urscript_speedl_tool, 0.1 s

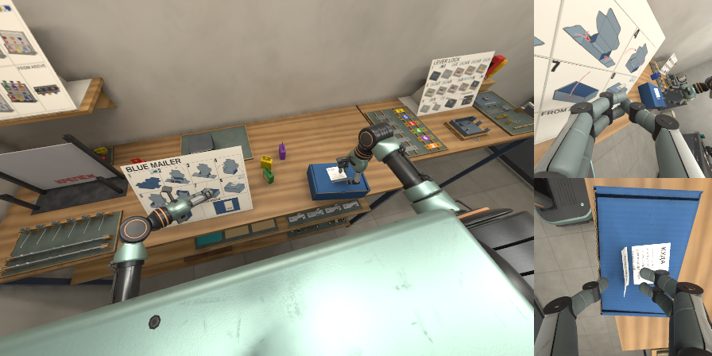R 333 638 392, 0 100 -1, -15 1 99, 41, tips 0 -28 145, 12 31 146, -12 30 146. L -210 578 281, 61 41 67, 68 -71 -18, 0, tips 0 5 145, 12 -3 146, -12 -3 146. Base. Camera 770, 0 86 51, 100 0 0

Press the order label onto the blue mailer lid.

speedl(in_tool([0.006, 0.059, -0.009, -0.03, 0.01, -0.03]), a=5) # right
rq_move(182) # right
set_thumb([0.000, -0.018, 0.009]) # right
set_index([0.000, 0.014, 0.004]) # right
set_middle([0.000, 0.011, 0.004]) # right
speedl(in_tool([0.000, 0.000, 0.000, 0.00, 0.00, 0.00]), a=5) # left
rq_move(255) # left
set_thumb([0.000, 0.000, 0.000]) # left
set_index([0.000, 0.000, 0.000]) # left
set_middle([0.000, 0.000, 0.000]) # left
set_base([0.000, 0.000, 0.00])
